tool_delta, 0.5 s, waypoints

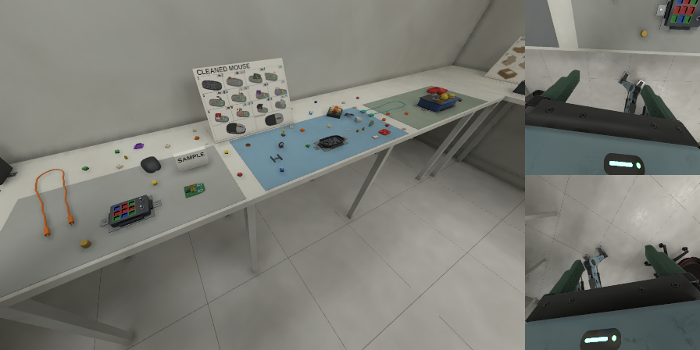R 498 250 114, 0 100 1, 95 0 -30, 110. L -501 253 117, 1 100 0, 95 -1 30, 110. Base. Head 0 43. Camera 460, 0 68 73, 100 0 0

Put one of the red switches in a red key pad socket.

R501500500501500500500 L500500499 B511474515 E500500
